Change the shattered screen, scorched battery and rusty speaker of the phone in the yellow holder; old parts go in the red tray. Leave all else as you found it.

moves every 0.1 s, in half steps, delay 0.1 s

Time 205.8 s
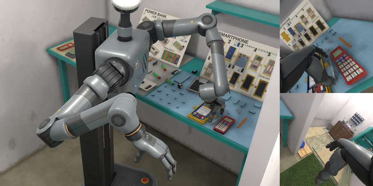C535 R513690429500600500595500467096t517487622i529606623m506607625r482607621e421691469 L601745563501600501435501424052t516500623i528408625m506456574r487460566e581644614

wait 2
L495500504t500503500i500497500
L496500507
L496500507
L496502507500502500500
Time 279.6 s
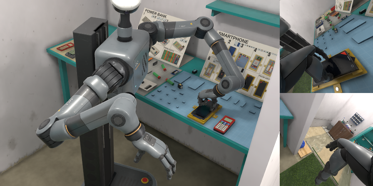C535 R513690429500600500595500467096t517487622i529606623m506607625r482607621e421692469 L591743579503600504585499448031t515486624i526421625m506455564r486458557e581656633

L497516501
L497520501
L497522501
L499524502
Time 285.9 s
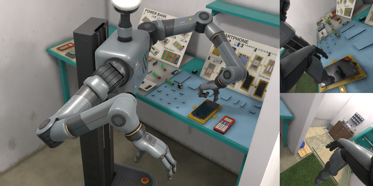C535 R513690429500600500595500467096t517487622i529606623m506607625r482607621e421692469 L591728579503600503585499447043t517495623i527413625m506456575r487460567e579648637

L497436501
L497452501
L497476501
L497492501
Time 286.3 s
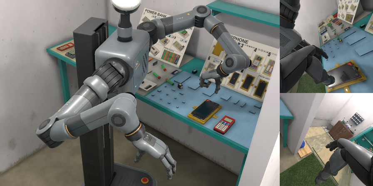C535 R513690429500600500595500467096t517487622i529606623m506607625r482607621e421692469 L591714579503600503585499447043t517495623i527413625m506456575r487460567e578643639

hold
hold
hold
hold
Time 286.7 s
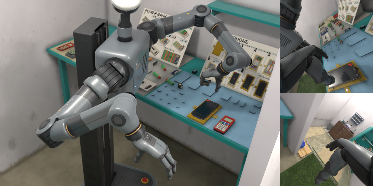C535 R513690429500600500595500467096t517487622i529606623m506607625r482607621e421692469 L591713579503600504585500447043t517495623i527413625m506456575r487460567e577642639

hold
hold
hold
hold
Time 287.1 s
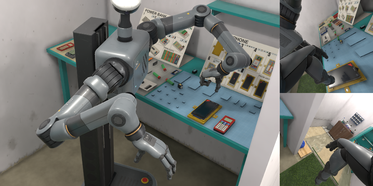C535 R513690429500600500595500467096t517487622i529606623m506607625r482607621e421692469 L591713579503600504585500447043t517495623i527413625m506456575r487460567e577642639

done
